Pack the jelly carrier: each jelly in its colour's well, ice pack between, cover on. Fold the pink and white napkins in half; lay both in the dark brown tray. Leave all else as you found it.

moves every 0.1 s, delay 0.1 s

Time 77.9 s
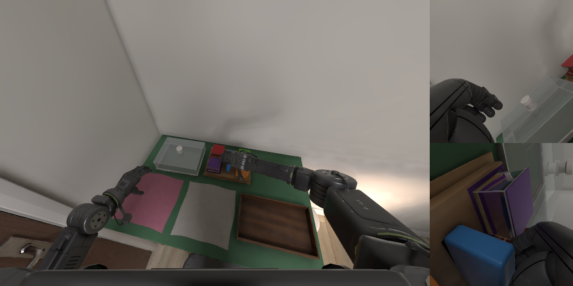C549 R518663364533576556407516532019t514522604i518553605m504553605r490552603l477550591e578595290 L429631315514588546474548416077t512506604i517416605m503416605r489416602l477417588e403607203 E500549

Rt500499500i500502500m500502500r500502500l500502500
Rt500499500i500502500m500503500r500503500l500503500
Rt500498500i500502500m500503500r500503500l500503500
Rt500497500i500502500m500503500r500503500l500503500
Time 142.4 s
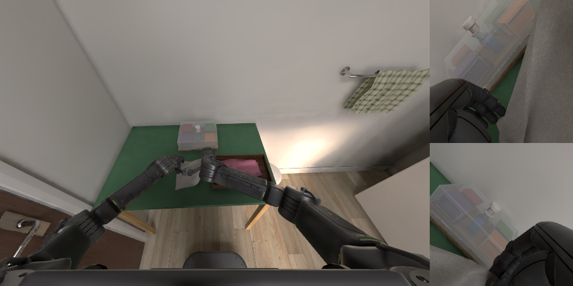C549 R487644352500595531489469595000t515533602i518544604m506539606r490538602l476540592e559608283 L451667353497600507485506401055t512495604i518427606m503427605r489427602l477425592e407610266 E500549

L502514499
L501507499
L501502499
Lt500496501i500501500m500503500r500503500l500502500
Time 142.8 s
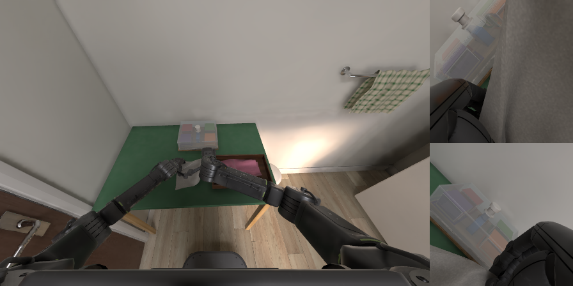C549 R487644352500595531489469595000t515533602i518544604m506539606r490538602l476540592e559608283 L452673354497600507485506401055t512495604i518427606m503427605r489427602l477425592e410611266 E500549

Lt500493501i500503500m500505500r500505500l500505500
Lm500505500r500505500
Lt500496500i500503500m500505500r500505500l500504500
Lt500497500i500503500m500505500r500505500l500504500
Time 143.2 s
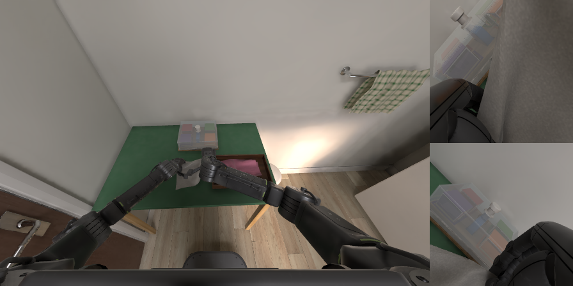C549 R487644352500595531489469595000t515533602i518544604m506539606r490538602l476540592e559608283 L452673354497600507485506401046t513489605i518429606m503431605r490431602l477430592e410611266 E500549

Lt500497500i500504500m500505500r500505500l500504500
Lt500497500i500504500m500505500r500505500l500504500
Lt500496500i500505500m500505500r500505500l500504500
Lt500495500i500506500m500505500r500505500l500504500
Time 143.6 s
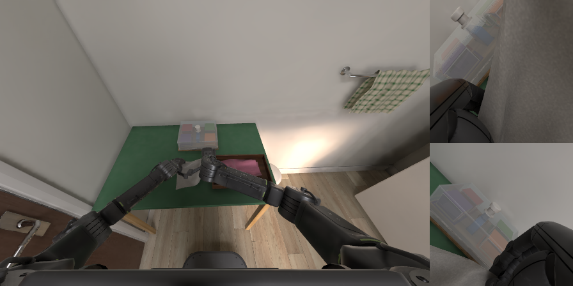C549 R487644352500595531489469595000t515533602i518544604m506539606r490538602l476540592e559608283 L452673354497600507485506401038t513486605i518433606m503437605r490437602l477434592e410611266 E500549

Lt500495500i500506500m500505500r500505500l500505500
Lt500495500i500507500m500505500r500505500l500505500
Lt500494500i500507500m500505500r500505500l500505500
Lt500494500i500507500m500505500r500505500l500505500
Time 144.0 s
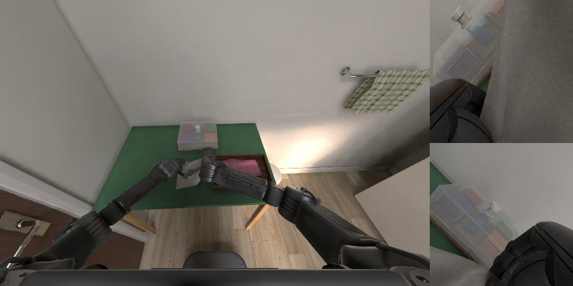C549 R487644352500595531489469595000t515533602i518544604m506539606r490538602l476540592e559608283 L452673354497600507485506401027t513481605i518440606m503443605r490443602l476440592e410611266 E500549

Lt500494500i500507500m500505500r500505500l500505500
Lt500494500i500507500m500506500r500505500l500506500
Lt500494500i500507500m500506500r500505500l501506500
Lt500493499i500507499m500506499r500505500l501506500
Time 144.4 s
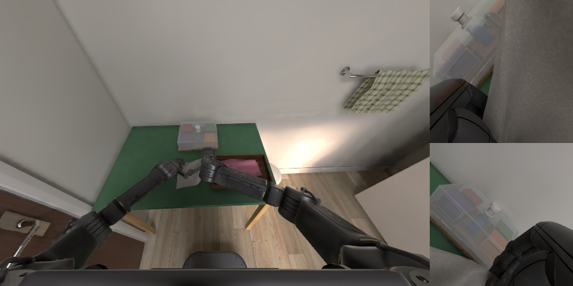C549 R487644352500595531489469595000t515533602i518544604m506539606r490538602l476540592e559608283 L452673354497600507485506401013t513474605i518448606m503449606r490449602l476446592e410611266 E500549

Lt500493499i500508499m500506499r500505500l500506500
Lt500494500i500507499m500505500r500505500l500506500
Lt500495500m500504500r500505500l500506500
Lt500494500i500506498m500505500r500506500l500506500
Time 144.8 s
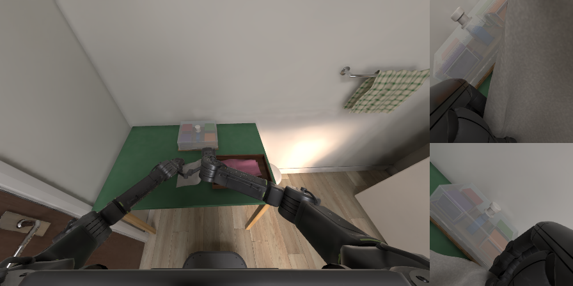C549 R487644352500595531489469595000t515533602i518544604m506539606r490538602l476540592e559608283 L452673354497600507485506401000t513468605i518456606m503456605r489455602l477453592e410611266 E500549

Lt500491499m500506500r500505500l500505500
Lt500491497i499505498m500502499
Lt502481493i498509496m501505497
Lt503472489i497515494m501508495
